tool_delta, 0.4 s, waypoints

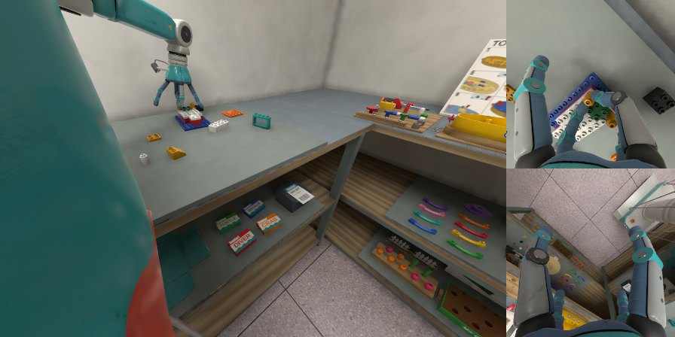R 520 -27 -135, 0 100 0, -61 0 79, 126, tips 0 -73 123, 72 0 123, 0 72 123, -72 0 123. L -273 159 649, -17 98 -9, -54 -1 84, 10, tips 0 11 123, 76 0 121, 0 -13 122, -81 0 120. Base. Head 52 34. Camera 223, 0 57 82, 100 0 0

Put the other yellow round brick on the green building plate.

R500500500500500500500t500500500i500500500m500500500r500500500 L501500499500500500507t500504500i500500500m500496500r499500500 B500500500 E500500
